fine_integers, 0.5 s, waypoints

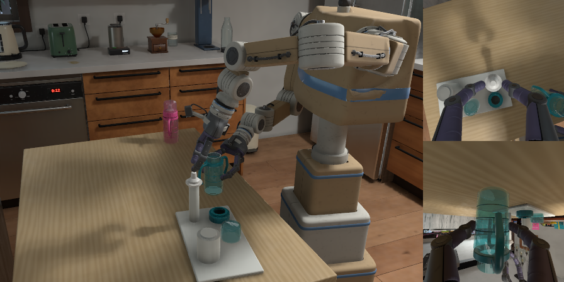R 428 110 66, 64 61 -47, -69 73 0, 55, tips 0 -38 146, 0 33 146. L 509 279 186, 42 -3 -91, -7 -100 0, 29, tips 0 23 146, 0 -23 147. Base. Camera 611 1265 659, -13 -91 -38, -99 14 1
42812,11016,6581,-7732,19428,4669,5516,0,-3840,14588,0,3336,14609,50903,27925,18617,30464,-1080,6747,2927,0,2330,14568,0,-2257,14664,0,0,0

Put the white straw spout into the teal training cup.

42774,10993,6454,-7740,19453,4667,4065,0,-1624,14115,0,349,13731,51065,28012,15754,30467,-1080,6743,1199,0,1760,14564,0,-1427,14547,3,-18,-2
